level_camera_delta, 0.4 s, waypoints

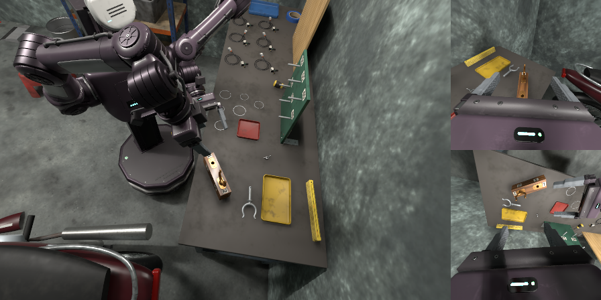R -13 472 299, 42 91 8, -19 0 98, 76. L 0 613 417, 37 38 -85, -92 0 -40, 110. Camera 836, 8 87 49, 100 -9 0

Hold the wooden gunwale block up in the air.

R500598499 L499598500500500500500
